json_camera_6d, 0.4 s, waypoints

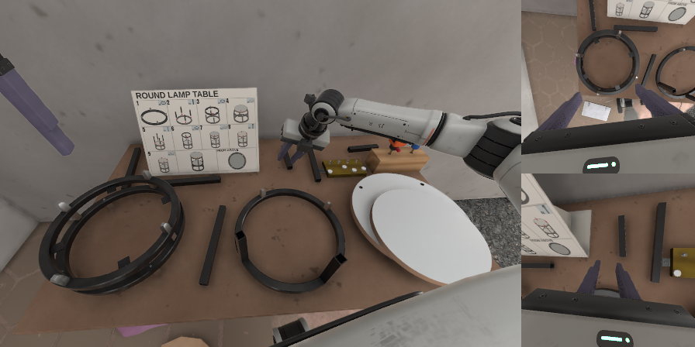R 91 -54 682, -24 38 89, 96 21 17, 37. L -373 -30 292, 0 68 73, 96 -21 20, 128. Base. Head -17 47. Camera 1167, 0 -68 -73
{"right": {"position": [0.091, -0.054, 0.682], "rotation": [0.118, -0.900, 0.420, 0.962, 0.208, 0.175], "gripper": 0.037}, "left": {"position": [-0.373, -0.030, 0.292], "rotation": [-0.288, -0.699, 0.655, 0.958, -0.210, 0.197], "gripper": 0.128}, "base": [0.000, 0.000, 0.000], "head": [-0.291, 0.818]}

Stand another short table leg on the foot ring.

{"right": {"position": [0.110, -0.083, 0.738], "rotation": [-0.102, -0.967, 0.232, 0.991, -0.080, 0.104], "gripper": 0.037}, "left": {"position": [-0.373, -0.030, 0.292], "rotation": [-0.288, -0.699, 0.655, 0.958, -0.210, 0.197], "gripper": 0.128}, "base": [0.000, 0.000, 0.000], "head": [-0.291, 0.818]}
